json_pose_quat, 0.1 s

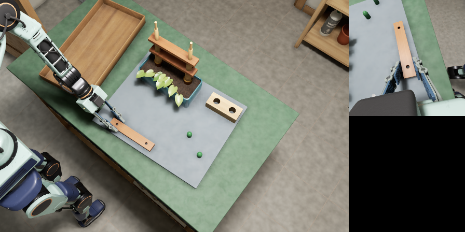R 392 -153 44, 6 -61 -79, -99 -11 1, 35. Base. Camera 181 -638 1276, 29 24 -93, 64 -76 0
{"arm": {"position": [0.392, -0.153, 0.044], "rotation": [0.221, 0.704, -0.630, 0.241], "gripper": 0.035}, "base": [0.000, 0.000, 0.000]}

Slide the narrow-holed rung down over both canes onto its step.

{"arm": {"position": [0.395, -0.153, 0.061], "rotation": [0.220, 0.704, -0.631, 0.241], "gripper": 0.000}}
